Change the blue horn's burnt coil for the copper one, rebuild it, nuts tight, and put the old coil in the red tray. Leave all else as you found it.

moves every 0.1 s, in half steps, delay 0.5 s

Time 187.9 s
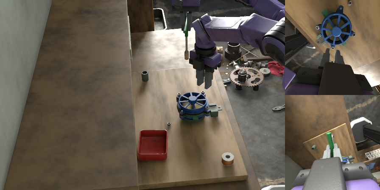C538 R523692594500600500598500483011e586675634 L534716538500600500425500566021e575633470

L500538500
L500538500e482516502
L500526502
L500514500502500500500
hold
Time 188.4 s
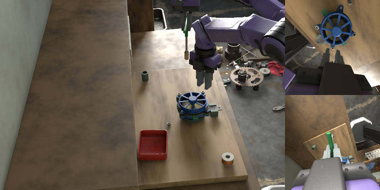C538 R523692594500600500598500483011e586675634 L534717538500600500425500566021e575634470

hold
L502498500
hold
hold
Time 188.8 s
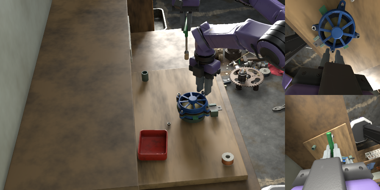C538 R523692594500600500598500483011e586675634 L534723539500600500425500566021e573636471

hold
L502498500
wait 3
L500500498500500500479
hold
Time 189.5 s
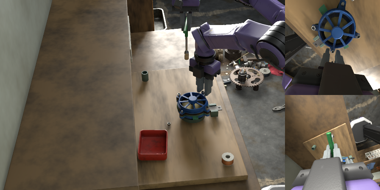C538 R523692594500600500598500483011e586675634 L535723539500600501425500566021e572636470

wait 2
L500498500500498500500
L500496500500492500500
L500494500500486500500
L500486500500484500500
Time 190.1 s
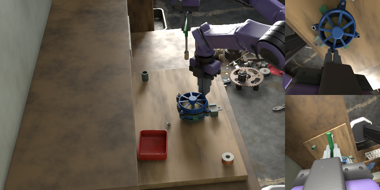C538 R523692594500600500598500483011e586675634 L535723539500600501425500566009e572636470

L500482500500486500500
L500484500500490500500
hold
hold
hold
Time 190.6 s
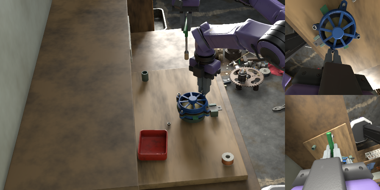C538 R523692594500600500598500483011e586675634 L534723539500600501422500563009e573636471

hold
hold
Le488506492
Le471516479
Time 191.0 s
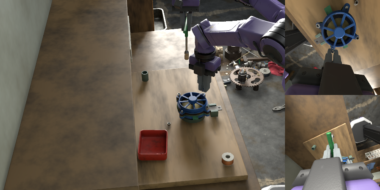C538 R523692594500600500598500483011e586675634 L534720539500600501418500558009e574635471

Le457526468
L500498500e455530466
L500488508e468524482
L500476520e486514503
L501486547498500500500e497520537
L503510569e494538562
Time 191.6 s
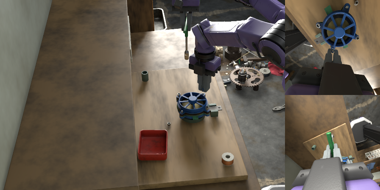C538 R523692594500600500598500483011e586675634 L535720539500600500418500558009e573635470

L502552563e485552558
L499582537e469558531
L498590511e467550511
L500578500e474540503
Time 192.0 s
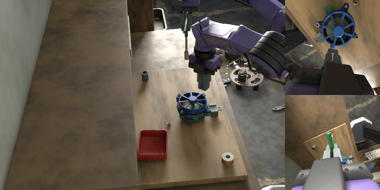C538 R523692594500600500598500483011e586675634 L534719540500600501418500558009e567640466

L502556498
L502538500
L502520500
hold
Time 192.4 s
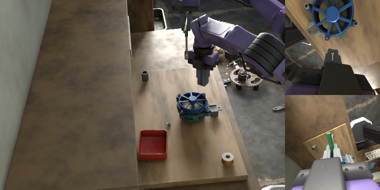C538 R523692594500600500598500483011e586676634 L534725550500600499418501558009e564647475

hold
L500500498500500500512
hold
L500500500
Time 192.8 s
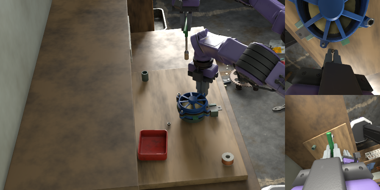C538 R523692594500600500598500483011e586676634 L534736550500600500418500558009e561653476

hold
L500496500
L500480500
L500458500
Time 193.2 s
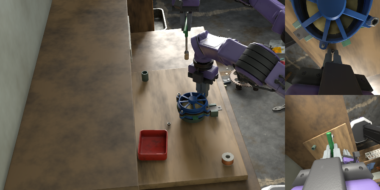C538 R523692594500600500598500483011e586676634 L535737550500600500418500558021e561653476

L500428500
L502406498500502500500e513468485
L502412491500512500500
L502438481500524498500
L502468471500536498500
